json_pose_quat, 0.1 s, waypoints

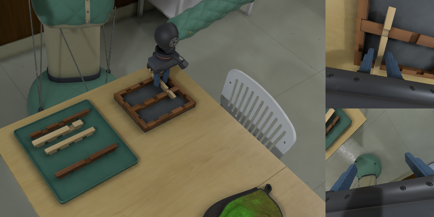R 590 -373 313, 0 0 -100, 0 -100 0, 110. L 554 275 39, 2 1 -100, 43 -90 0, 28. Camera 1646 -98 1120, -64 24 -73, 22 97 12
{"right": {"position": [0.590, -0.373, 0.313], "rotation": [0.000, 1.000, 0.000, -0.001], "gripper": 0.110}, "left": {"position": [0.554, 0.275, 0.039], "rotation": [0.002, -0.976, -0.220, -0.009], "gripper": 0.028}}

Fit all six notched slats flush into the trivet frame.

{"left": {"position": [0.539, 0.269, 0.040], "rotation": [-0.005, -0.975, -0.220, 0.025]}}
